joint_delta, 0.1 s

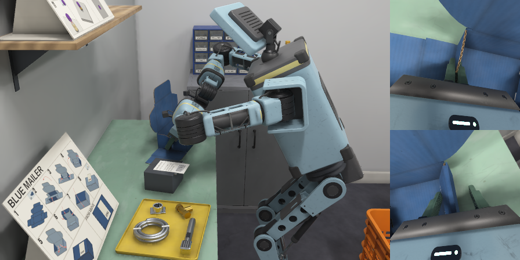R joints 130 28 -115 121 57 -76 107, 500 -112 38, 51 -6 -86, -10 -99 1, 64. L joints 110 34 -96 116 48 -78 81, 528 101 19, 51 -6 -86, -12 -99 0, 3. Torso joints 384. Base. Camera 63 1674 751, 20 -91 -37, -98 -21 0

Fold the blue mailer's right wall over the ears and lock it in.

R487504489500476501505491 L491500492495483509502498 B500500500
